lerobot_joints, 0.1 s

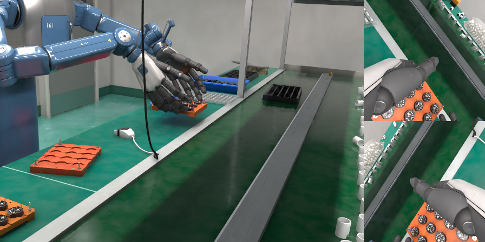R joints 65 42 -69 112 38 -67 157, 826 -62 901, 49 78 -40, 53 -63 -57, 24, tips 98 125 123, 43 165 166, 8 176 176, -27 165 168, -61 140 146. L joints 66 30 -69 109 34 -77 157, 822 -31 903, 47 -75 -46, -53 -66 53, 25, tips 97 -124 123, 43 -165 166, 8 -176 176, -27 -166 168, -61 -140 146. Torso joints 239. Camera 1417 -1419 1196, -37 88 -28, 91 40 5
{"right_j1.pos": 64.9, "right_j2.pos": 42.3, "right_j3.pos": -68.5, "right_j4.pos": 112.3, "right_j5.pos": 38.3, "right_j6.pos": -66.8, "right_j7.pos": 157.1, "right_grip.pos": 18, "right_thumb_x.pos": 97.6, "right_thumb_y.pos": 124.9, "right_thumb_z.pos": 123.0, "right_index_x.pos": 43.2, "right_index_y.pos": 164.7, "right_index_z.pos": 166.5, "right_middle_x.pos": 8.0, "right_middle_y.pos": 175.9, "right_middle_z.pos": 176.2, "right_ring_x.pos": -26.8, "right_ring_y.pos": 165.3, "right_ring_z.pos": 168.4, "right_little_x.pos": -60.7, "right_little_y.pos": 140.1, "right_little_z.pos": 145.7, "left_j1.pos": 66.0, "left_j2.pos": 30.5, "left_j3.pos": -68.8, "left_j4.pos": 108.7, "left_j5.pos": 34.3, "left_j6.pos": -76.7, "left_j7.pos": 157.4, "left_grip.pos": 18, "left_thumb_x.pos": 97.5, "left_thumb_y.pos": -124.4, "left_thumb_z.pos": 123.1, "left_index_x.pos": 42.8, "left_index_y.pos": -164.8, "left_index_z.pos": 166.5, "left_middle_x.pos": 7.6, "left_middle_y.pos": -176.3, "left_middle_z.pos": 176.4, "left_ring_x.pos": -27.1, "left_ring_y.pos": -166.1, "left_ring_z.pos": 167.6, "left_little_x.pos": -60.7, "left_little_y.pos": -140.3, "left_little_z.pos": 145.7, "t1.pos": 239.1}

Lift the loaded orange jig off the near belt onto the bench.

{"right_j1.pos": 61.3, "right_j2.pos": 46.9, "right_j3.pos": -67.7, "right_j4.pos": 117.0, "right_j5.pos": 37.9, "right_j6.pos": -62.9, "right_j7.pos": 158.8, "right_grip.pos": 18, "right_thumb_x.pos": 97.6, "right_thumb_y.pos": 124.9, "right_thumb_z.pos": 123.1, "right_index_x.pos": 43.2, "right_index_y.pos": 164.9, "right_index_z.pos": 166.4, "right_middle_x.pos": 8.0, "right_middle_y.pos": 175.9, "right_middle_z.pos": 175.8, "right_ring_x.pos": -25.2, "right_ring_y.pos": 151.7, "right_ring_z.pos": 173.3, "right_little_x.pos": -59.0, "right_little_y.pos": 131.8, "right_little_z.pos": 149.2, "left_j1.pos": 57.2, "left_j2.pos": 26.2, "left_j3.pos": -62.5, "left_j4.pos": 111.6, "left_j5.pos": 28.0, "left_j6.pos": -79.4, "left_j7.pos": 156.7, "left_grip.pos": 18, "left_thumb_x.pos": 97.2, "left_thumb_y.pos": -125.0, "left_thumb_z.pos": 123.4, "left_index_x.pos": 42.8, "left_index_y.pos": -164.8, "left_index_z.pos": 166.5, "left_middle_x.pos": 7.6, "left_middle_y.pos": -176.7, "left_middle_z.pos": 176.2, "left_ring_x.pos": -27.0, "left_ring_y.pos": -149.1, "left_ring_z.pos": 174.6, "left_little_x.pos": -58.6, "left_little_y.pos": -134.8, "left_little_z.pos": 148.3, "t1.pos": 238.9}
